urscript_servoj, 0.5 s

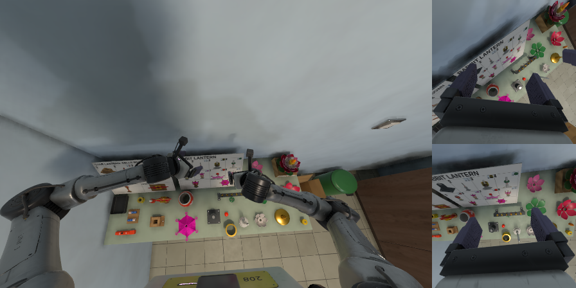R joints 20 34 -57 137 15 -102 62, 343 -123 438, 42 4 -91, 9 -100 0, 94. L joints 49 48 -79 130 39 -60 -141, 401 96 468, 35 -46 -81, -71 -69 9, 94. Torso joints 732. Base. Camera 219 -3 1058, 40 -2 -91, -6 -100 0
servoj([0.3510, 0.5935, -1.0031, 2.3858, 0.2538, -1.7860, 1.0827]) # right
rq_move(0) # right
servoj([0.8552, 0.8322, -1.3712, 2.2671, 0.6890, -1.0498, -2.4618]) # left
rq_move(0) # left
set_torso([0.732])
set_base([0.000, 0.000, 0.0000])

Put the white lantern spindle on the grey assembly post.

servoj([0.8550, 0.8330, -1.3712, 2.2679, 0.6885, -1.0499, -2.4615]) # left
set_base([0.000, 0.010, -0.0267])
